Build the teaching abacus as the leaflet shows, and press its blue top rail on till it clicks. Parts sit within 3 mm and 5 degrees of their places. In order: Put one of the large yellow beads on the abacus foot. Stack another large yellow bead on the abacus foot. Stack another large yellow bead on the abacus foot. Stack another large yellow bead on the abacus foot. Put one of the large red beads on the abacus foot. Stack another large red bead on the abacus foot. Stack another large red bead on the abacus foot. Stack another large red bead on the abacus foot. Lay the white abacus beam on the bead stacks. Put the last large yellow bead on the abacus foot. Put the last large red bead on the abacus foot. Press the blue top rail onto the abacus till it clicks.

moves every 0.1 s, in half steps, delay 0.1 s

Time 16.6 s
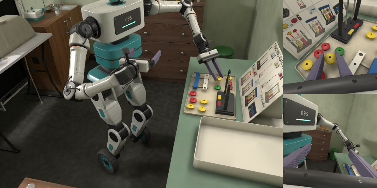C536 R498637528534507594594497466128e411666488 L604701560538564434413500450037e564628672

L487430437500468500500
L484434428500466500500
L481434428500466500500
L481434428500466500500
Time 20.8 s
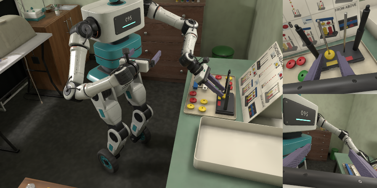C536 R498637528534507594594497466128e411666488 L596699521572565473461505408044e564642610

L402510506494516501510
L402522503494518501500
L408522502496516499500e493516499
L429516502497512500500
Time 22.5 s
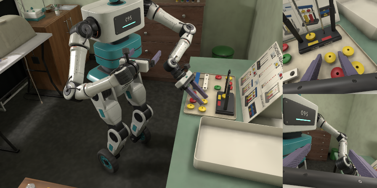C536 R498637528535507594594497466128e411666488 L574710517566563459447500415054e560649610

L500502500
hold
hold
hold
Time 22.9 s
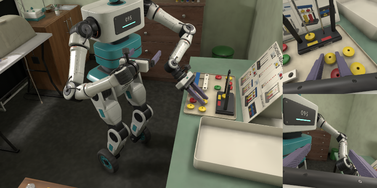C536 R498637528535507594594497466128e411666488 L574711516566563459447500415036e560649610

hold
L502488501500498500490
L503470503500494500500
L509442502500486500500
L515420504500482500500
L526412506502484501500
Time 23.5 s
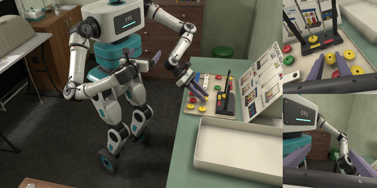C536 R498637528535507594594497466128e411666488 L575704517568562462451500413037e561647609

L539412509500486500500
L548412511500486500500
L548412511500486500500
L548414511500488500500
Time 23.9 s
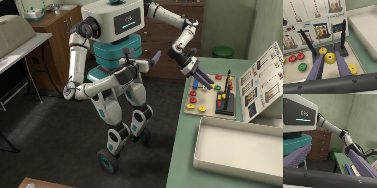C536 R498637528535507594594497466128e411666488 L583685519572563470461500408036e564638608

L552418509500488500500
L564436501501490498500
L570456493501492498500
L557478490
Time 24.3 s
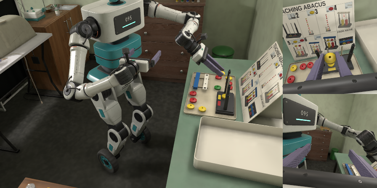C536 R498637528535507594594497466128e411666488 L595668520574563477470500405036e566629608

L538492492498498499500
L517500495
hold
hold
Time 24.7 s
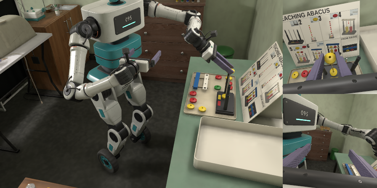C536 R498637528535507594594497466128e411666488 L604665518575563478472500404036e566627607

L500502500
hold
L499508502
L499516502
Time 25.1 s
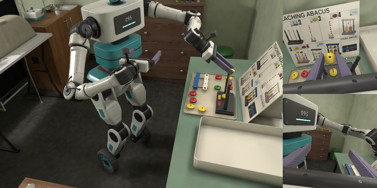C536 R498637528535507594594497466128e411666488 L604665518575563478472500404036e566627607

L499524502
L500530500
L500542500
L498558499
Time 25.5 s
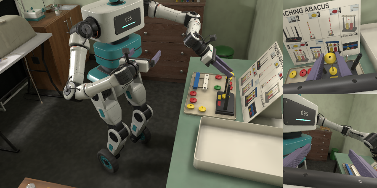C536 R498637528535507594594497466128e411666488 L604671519575563478472500404036e566630607

L500578500
L500590500
L498588499e488534498
L498578499
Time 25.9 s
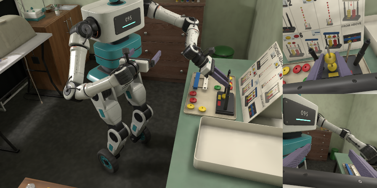C536 R498637528535507594594497466128e411666488 L604689519575563479472500404036e564637607

L500558500
L500536500499500502510
L500516500499500502508
L500508500
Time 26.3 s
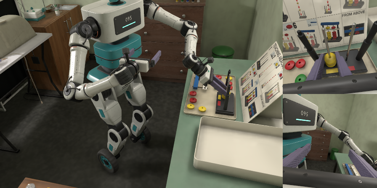C536 R498637528535507594594497466128e411666488 L604700519575563478472500404036e562642606

hold
hold
hold
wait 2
L487496503
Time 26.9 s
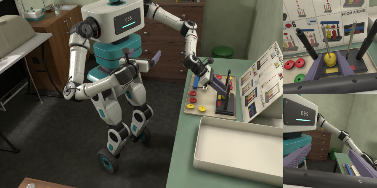C536 R498637528535507594594497466128e411666488 L604700519575563478472500404044e561643607

L471492507
L449490512
L430490510500504500506
L420498494501516498500
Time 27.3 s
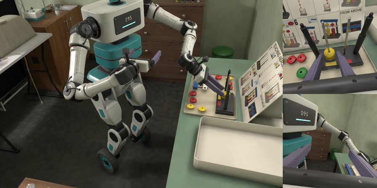C536 R498637528535507594594497466128e411666488 L595698520574563477471499404044e562643608

L418508474501526498500
L417514463500530500500
L416516460500532500504
L418516461498532499500
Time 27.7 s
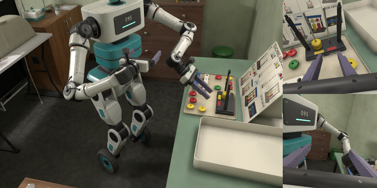C536 R498637528534507594594497466128e411666488 L577700515569562464454500411054e561645607

L425514465498530499500
L445510473500524500500
L464508484500516500500
L481504492
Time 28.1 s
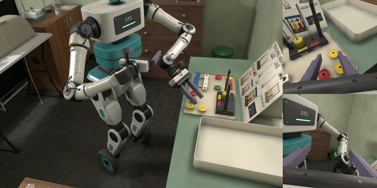C536 R498637528534507594594497466128e411666488 L563703508561562450437500422054e559647606

hold
hold
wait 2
L509510492
L518518481
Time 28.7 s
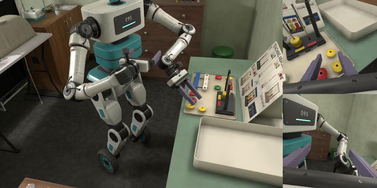C536 R498637528535507594594497466128e411666488 L562703507560562449435500424054e559648605

L525526476
L527528473
L523524478
L518518484500500500475
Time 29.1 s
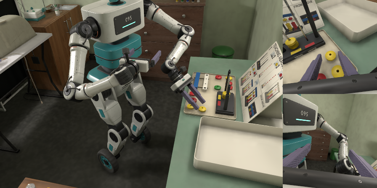C536 R498637528535507594594497466128e411666488 L567708503560562449436500423054e557649603

L510510490
L504504495
hold
hold
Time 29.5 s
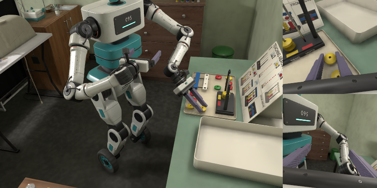C536 R498637528535507594594497466128e411666488 L569711500560562449436500423037e556649601

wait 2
L502484501500500500490e507486498
L503464503
L509438508500496500500
L520418516500492500500
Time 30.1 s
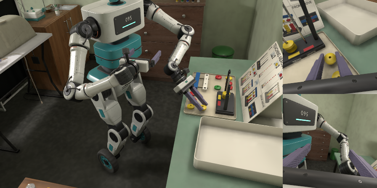C536 R498637528535507594594497466128e411666488 L570707500560561449436500424037e557647602

L539412532500488500500
L553416543500484500500
L557420547500482500500
L556420548500482500500
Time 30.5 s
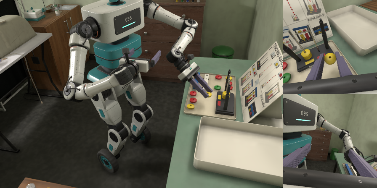C536 R498637528535507594594497466128e411666488 L577689507564561454442500418037e563639606

L558420550501482498500
L560422546501482498500
L570436531500482500500
L577452516500484500500
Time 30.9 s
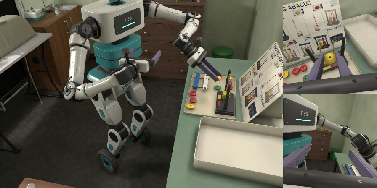C536 R498637528535507594594497466128e411666488 L589672517570561463453500412037e568630613

L566474502500488500500
L545492493500492500500
L520500491
L505500497
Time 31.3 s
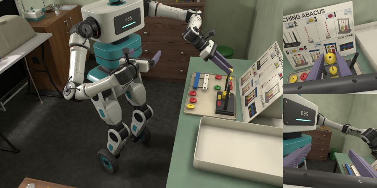C536 R498637528535507594594497466128e411666488 L603665519573562470462500407037e569627612

hold
hold
L499508502
L499516502
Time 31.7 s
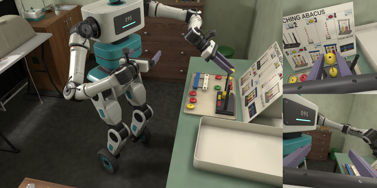C536 R498637528535507594594497466128e411666488 L604665518573562470462500407037e568627612

L500522500
L500526500
L499536502
L502548501
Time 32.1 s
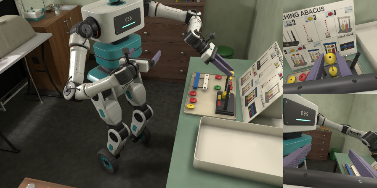C536 R498637528535507594594497466128e411666488 L604670518573562470462500407037e568629612

L502566501
L500580500
L500580500
L500570500e491524495
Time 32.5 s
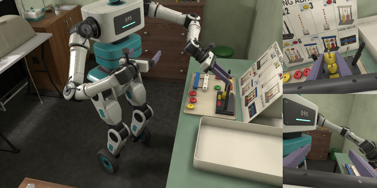C536 R498637528535507594594497466128e411666488 L604683518573562470462500407037e567635612

L500552500
L499532502500500500510
L499514502500500500507
L500506500
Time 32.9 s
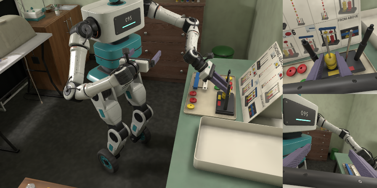C536 R498637528535507594594497466128e411666488 L604695518573561471462500407037e565639611

L502504501
hold
L500500500
hold
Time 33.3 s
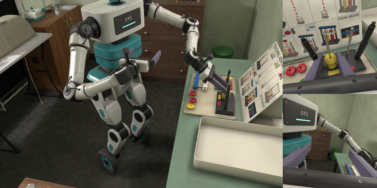C536 R498637528535507594594497466128e411666488 L604696519573561471462500407044e565640612

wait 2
L486496504
L470492512
L446490518500502500500
L428492519500506500500
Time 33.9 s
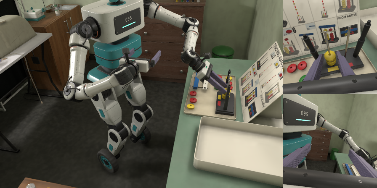C536 R498637528535507594594497466128e411666488 L599694520573561470462500407044e565640612

L417500507500516500500
L415512493502528501500
L413520486502534501500
L411522482502536501500
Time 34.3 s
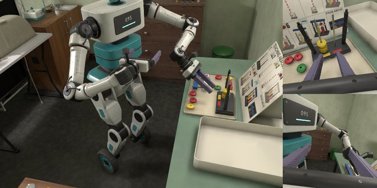C536 R498637528534507594594497466128e411666488 L581695521567562459448500414044e566641616

L411520482502534501500
L413520483500534500500
L412520485500536500500
L418520487502534501500
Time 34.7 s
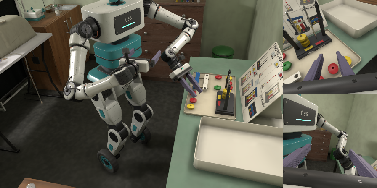C536 R498637528534507594594497466128e411666488 L562700517554562444428500431044e565644617

L436516489502526501500
L457510493500516503500
L480504496499508502500
L494502498
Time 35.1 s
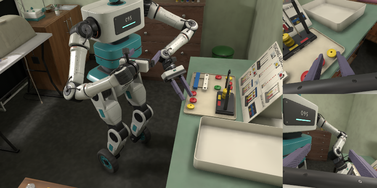C536 R498637528534507594594497466128e411666488 L550703515544563436417500444044e565645617

hold
L500500500
L501500498
L506508489
L512518479
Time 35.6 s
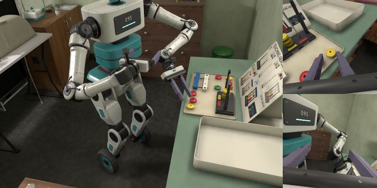C536 R498637528535507594594497466128e411666488 L549703515543563435417500444044e564646617

L516526471
L518528468
L517526473
L514520480500500500485
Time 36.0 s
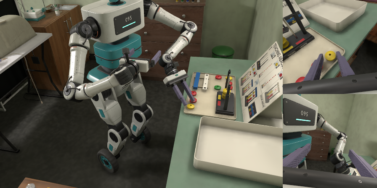C536 R498637528535507594594497466128e411666488 L553708509543563435417500444044e563647614

L508512491
L501504496
L501500498
hold
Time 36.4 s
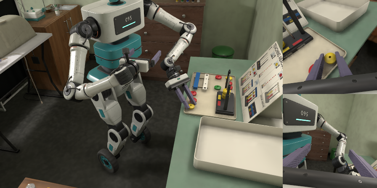C536 R498637528535507594594497466128e411666488 L554711506543563435417500444037e562648612

hold
L500500500500500500490
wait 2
L500486500
L503468500500498500500
L512442504500492500500
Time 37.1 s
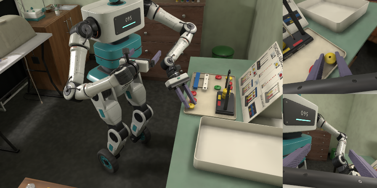C536 R498637528535507594594497466128e411666488 L555709506544563435417500444036e562648612

L524426509502486501500
L545422514502480501500e515456497
L565428522501472498500e516458500
L577430526501468498500
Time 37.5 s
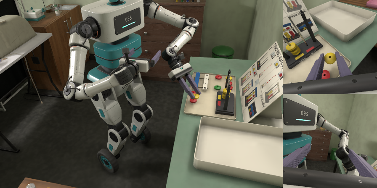C536 R498637528535507594594497466128e411666488 L562693509551563441424500434036e565640612

L577430526500468500500
L577432526500468500500
L575434528500466500500
L577434529501466498500
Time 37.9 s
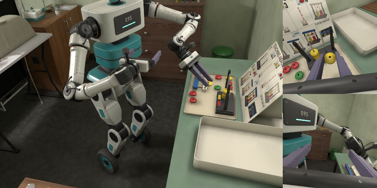C536 R498637528535507594594497466128e411666488 L579678515563563455443500418036e567633613

L578436525501468498500
L581450515498470499500
L581468505498472499500
L564484498501478498500
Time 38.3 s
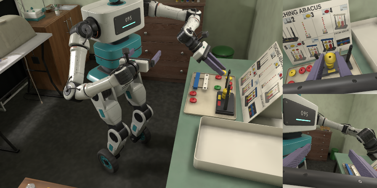C536 R498637528535507594594497466128e411666488 L596666519572563472464500407036e568626611

L541496494501486498500
L519500495498494499500
hold
hold
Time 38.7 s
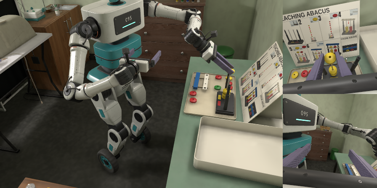C536 R498637528535507594594497466128e411666488 L604665518575563479472500404036e566625607

hold
L497508500
L496518502
L499524502
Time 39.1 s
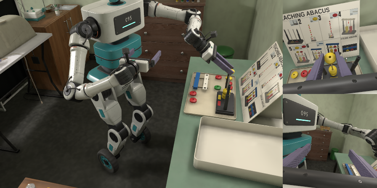C536 R498637528535507594594497466128e411666488 L604666518575563478472500404036e567625607

L499530502
L500546500
L500564500
L500578500
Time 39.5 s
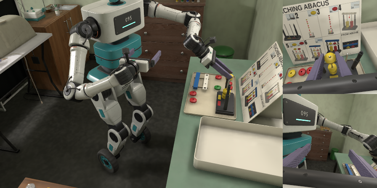C536 R498637528535507594594497466128e411666488 L604675519575563479472500404036e566629607

L500578500
L500560500
L500536500500500500510
L500518500500500500508
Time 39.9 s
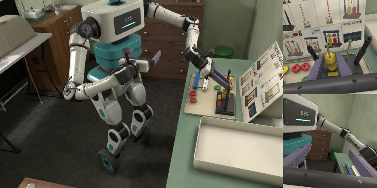C536 R498637528535507594594497466128e411666488 L604689519575563479472500404036e564636607

L500508500
hold
hold
hold
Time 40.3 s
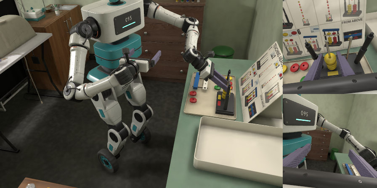C536 R498637528535507594594497466128e411666488 L604691519575563479472500404044e564638607

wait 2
L483496505
L464492512
L437492521500502500500
L415496531502504501506e504502511
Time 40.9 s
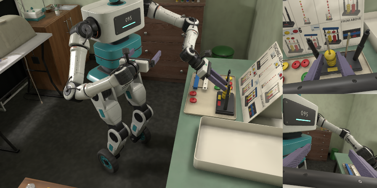C536 R498637528535507594594497466128e411666488 L598690520575563478472500404044e564638607

L406512539502506501500e503508515
L406528545502508504500
L406538549502508504500
L406540549502508504504
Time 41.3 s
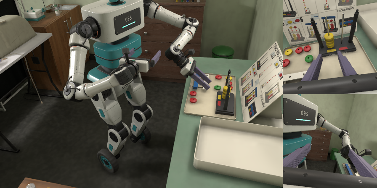C536 R498637528535507594594497466128e411666488 L578693529572564474467500406050e565640611

L410538548502510504500
L415536544503510503500
L434528534503506503500
L457518521
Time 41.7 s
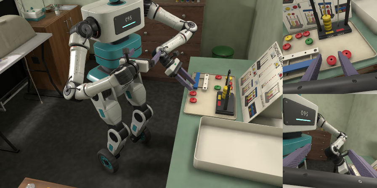C536 R498637528534507594594497466128e411666488 L559701539569566470460500408054e563647615

L481508510502502501500
hold
L500500500
hold
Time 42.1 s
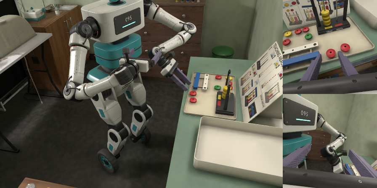C536 R498637528535507594594497466128e411666488 L555702541568567470459500409054e562649615

L501502498
L509510495
L519520490
L527528486
L530530483
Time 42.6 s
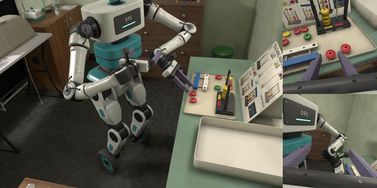C536 R498637528535507594594497466128e411666488 L558705539568567470459501409054e562649615

L527526486
L520520491499500502475
L512512494
hold
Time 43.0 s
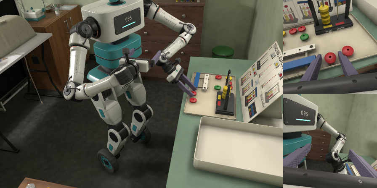C536 R498637528535507594594497466128e411666488 L563711537568567470459500409052e562650616

hold
hold
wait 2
L504488498500500500490
L511472493
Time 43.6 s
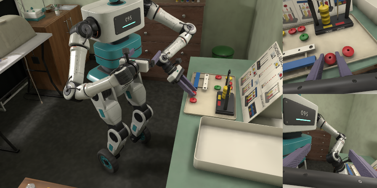C536 R498637528535507594594497466128e411666488 L563711537568567470459500409037e562650616

L521448486
L531428481
L538420472
L542422462501498498500
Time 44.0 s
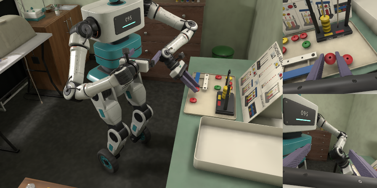C536 R498637528535507594594497466128e411666488 L568700534568567470459500409037e564644616

L544426453
L546430447498498499500
L546430444
L548430444
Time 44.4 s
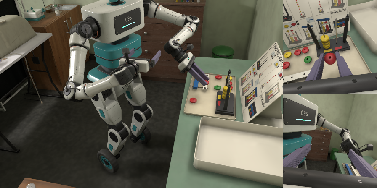C536 R498637528535507594594497466128e411666488 L577684524568567471460501408037e566636611

L548432444500498500500
L550438445
L557452449
L564468457498500499500
